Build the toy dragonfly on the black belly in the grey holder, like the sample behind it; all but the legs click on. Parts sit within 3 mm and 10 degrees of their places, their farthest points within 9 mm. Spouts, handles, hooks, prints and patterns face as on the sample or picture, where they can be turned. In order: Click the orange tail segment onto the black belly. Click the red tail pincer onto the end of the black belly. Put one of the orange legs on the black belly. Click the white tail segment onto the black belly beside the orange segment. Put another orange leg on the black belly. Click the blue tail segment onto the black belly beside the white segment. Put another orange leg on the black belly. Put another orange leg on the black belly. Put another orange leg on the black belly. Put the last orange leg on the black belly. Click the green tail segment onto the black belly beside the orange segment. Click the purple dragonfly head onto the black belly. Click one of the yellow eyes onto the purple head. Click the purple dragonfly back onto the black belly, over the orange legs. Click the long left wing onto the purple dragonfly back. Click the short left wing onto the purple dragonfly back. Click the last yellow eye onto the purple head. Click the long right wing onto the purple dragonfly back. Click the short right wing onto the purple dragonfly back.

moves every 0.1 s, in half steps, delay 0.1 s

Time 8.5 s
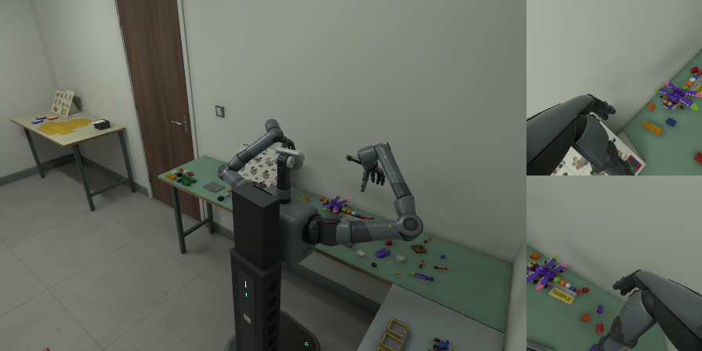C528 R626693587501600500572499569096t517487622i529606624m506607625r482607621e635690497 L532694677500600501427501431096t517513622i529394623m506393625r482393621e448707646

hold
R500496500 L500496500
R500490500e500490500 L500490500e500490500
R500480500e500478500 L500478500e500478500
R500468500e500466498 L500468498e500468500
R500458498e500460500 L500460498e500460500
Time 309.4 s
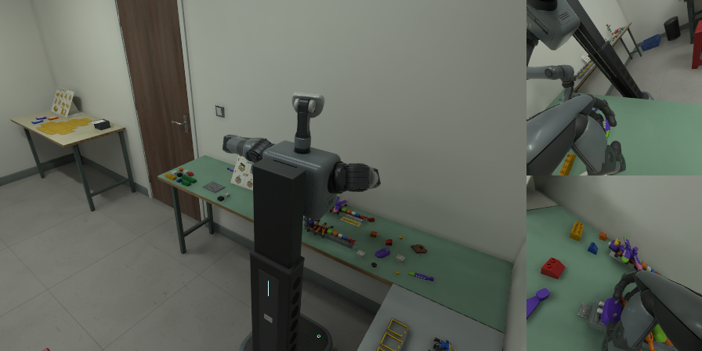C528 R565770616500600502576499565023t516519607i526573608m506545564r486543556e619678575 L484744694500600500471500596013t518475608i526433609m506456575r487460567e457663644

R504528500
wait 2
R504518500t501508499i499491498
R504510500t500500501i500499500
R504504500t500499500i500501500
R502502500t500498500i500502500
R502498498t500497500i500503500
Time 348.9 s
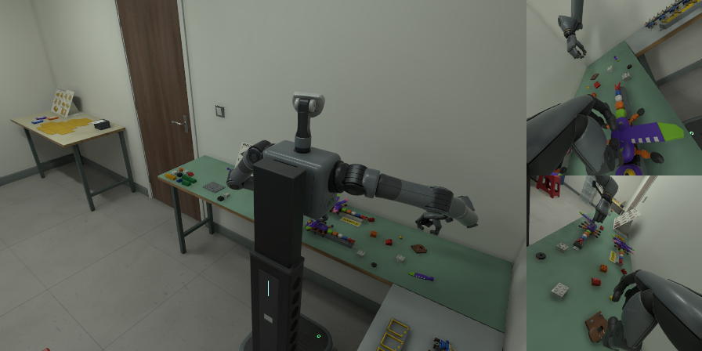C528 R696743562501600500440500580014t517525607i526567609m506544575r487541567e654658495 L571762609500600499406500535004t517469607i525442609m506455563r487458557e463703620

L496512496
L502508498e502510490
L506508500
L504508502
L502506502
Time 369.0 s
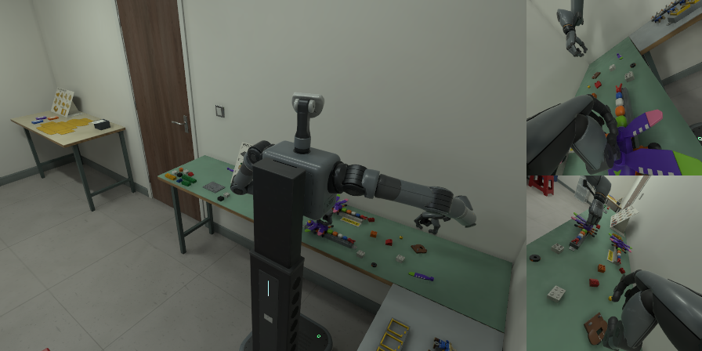C528 R695744566500600499448501585014t517525607i526567609m506544575r487541567e654658494 L577765605500600500405500530000t517461606i524449607m506456566r487459559e467707618

R467506586500554498500 L474390520500506498500t500512502i501486502m500500506r500500506
R463520596500560498500 L450394539500514500500t500506500m500499504r500500503
R467546590500558500500e508508534 L431418563500522502500
R477576572502544500500 L415454583500528502500
R485592546502528498500 L405482591498530502500e428382529
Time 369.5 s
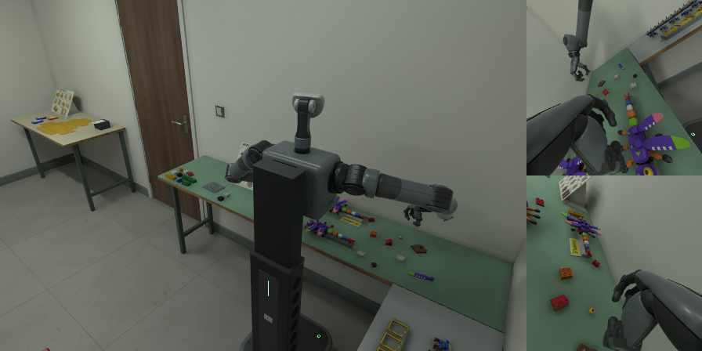C528 R687748587500600499491501600014t517526607i526567609m506544575r487541567e655658498 L568741614500600501408500539013t517474608i526433609m506456574r487459567e459694628

R490592522500516498500 L399496593498530500500e438388513
R496578508500508498500 L397500593498530500500e454406503
R498564500 L399500595500530500500
R500544500 L399502597500530500500
R500526500 L399504599498530500500
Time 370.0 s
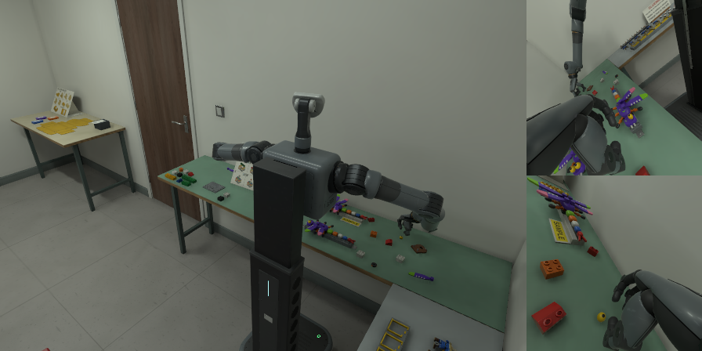C528 R685769594500600499505501600014t517526607i526567609m506544575r487541567e654671507 L542738638501600501421500562013t517474608i526433609m506456575r487459567e444667631

L399502599498532502500
R500502500 L397502599500532502500
L397502597500530500500
L397504597500530500500
L401504599500530502500
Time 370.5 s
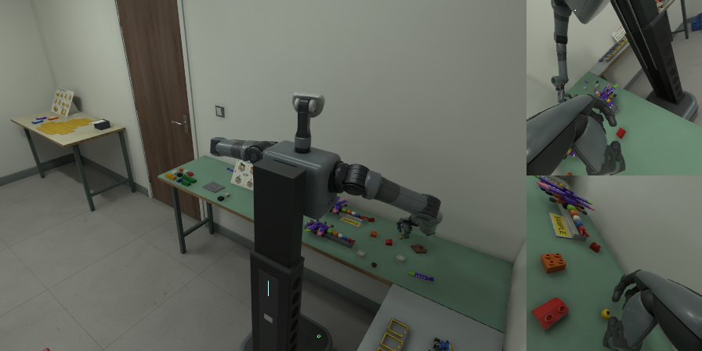C528 R685773594500600499505501600014t517526607i526567609m506544575r487541567e653674507 L515738664501600501442500581013t517474608i526433609m506456575r487459567e442661631

L401506599500530502500
L409508591500528502500
L419514579500526502500
L437522561500520502500
L459532541500514502500
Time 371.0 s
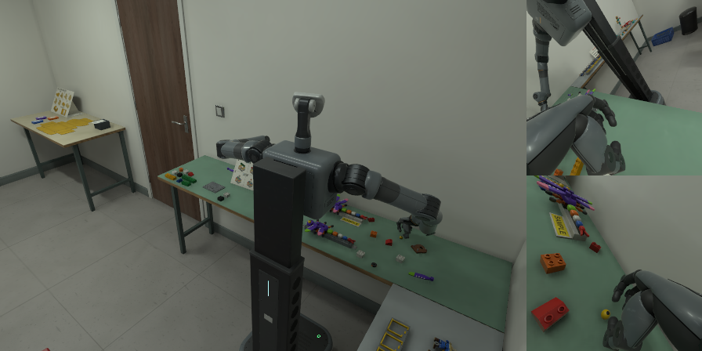C528 R685773594501600499505501600014t517526607i526567609m506544575r487541567e653674507 L490739688501600500464500593013t517474608i526433609m506456575r487459567e450668637

L478530520
L492518508
hold
hold
hold
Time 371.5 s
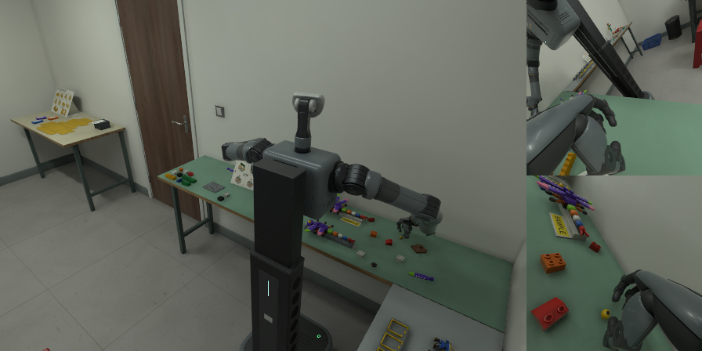C528 R685773594501600499505501600014t517526607i526567609m506544575r487541567e653674507 L484744694500600500470500595013t517474608i526433609m506456575r487459567e456672640

R500512502502502502500
R502522502
R500528502
R500528500
R498522500
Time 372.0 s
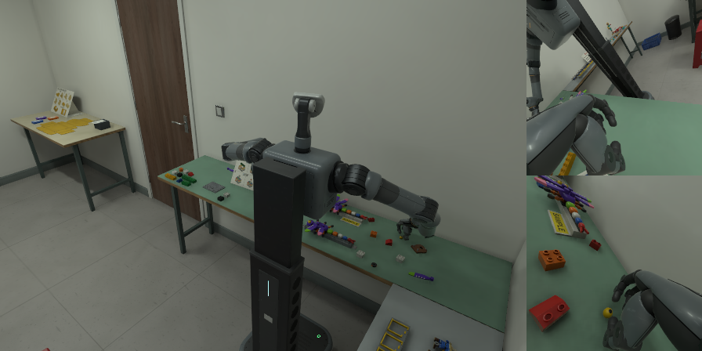C528 R685777594500600500506500600014t517526607i526567609m506544575r487541567e651678509 L484744694500600500470500595013t517474608i526433609m506456575r487459567e456672640

R500512500
R500510500
R500510500
hold
hold
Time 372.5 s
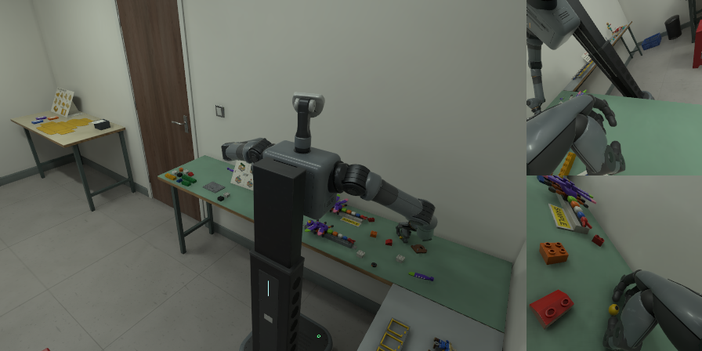C528 R685781594500600500506500600014t517525607i526567608m506544575r487541567e650681510 L484744694500600500470500595013t517474608i526433609m506456575r487459567e456672640

Rt500502501i500498501
Rt500504501i499496501
R500504498
Rt500504500i499495500
Ri499495500
Ri499495500
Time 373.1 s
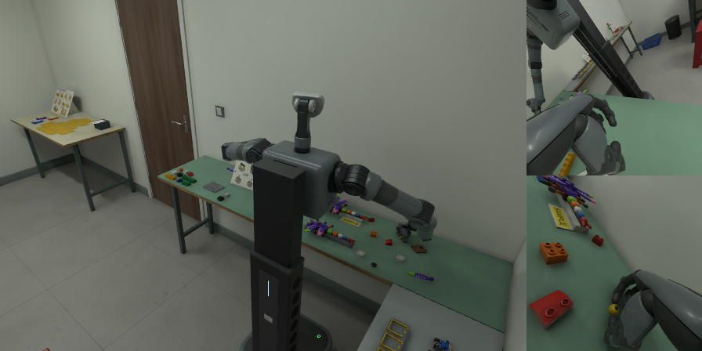C528 R685780594500600500506500600008t517529608i525563609m506544575r487541567e650681510 L484744694500600500470500595013t517474608i526433609m506456575r487459567e456672640

Rt500502500i499495500
Rt500498500i500499500
Rt501501499i500498499m500500499r500500499
Rt501504498i500496497m500500497r500500497
Rt501506498i500495497
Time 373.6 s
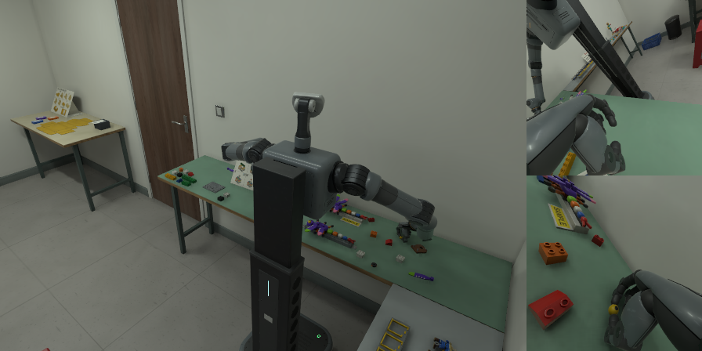C528 R685781594500600500506500600006t517529607i525559609m506544575r487541567e650681510 L484744694500600500470500595013t517474608i526433609m506456575r487459567e456672640

Rm500500497r500500497
Rt501506499i500494498m500500497r500500497
Rm500500497r500500497
Rm500500497r500500497
R500498500t501506498m500500497r500500497
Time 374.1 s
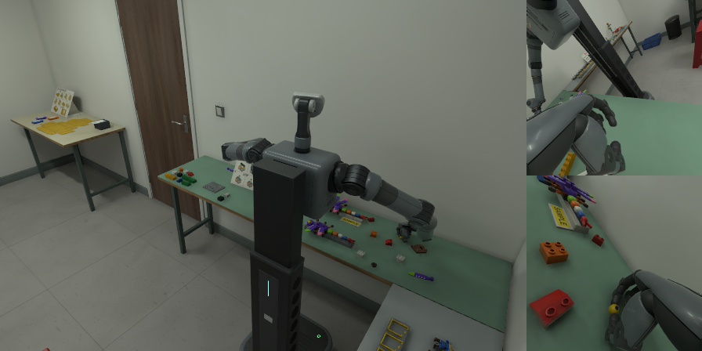C528 R685781594500600500506500600004t517531607i525558608m506544569r487541562e650681510 L484744694500600500470500595013t517474608i526433609m506456575r487459567e456672640

R498478500
R498450500500498500500i499494497m500500497r500501497
R492420502500496500500
R476404504500492500500m500500497r500501498
R446404511500484500500
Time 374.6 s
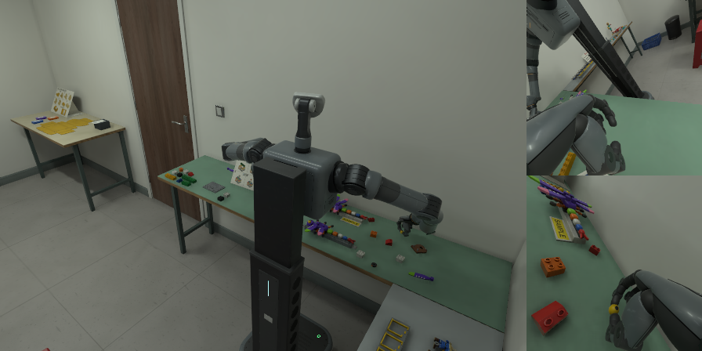C528 R684768595500600500504500600003t517531607i525558608m506544566r487542558e653673507 L484744694500600500470500595013t517474608i526433609m506456575r487459567e456672640

R418418517500476502500m500501498r500501499
R394446521500470502500
R380472525500466502500
R372490528500462502500
R370496530500462502500
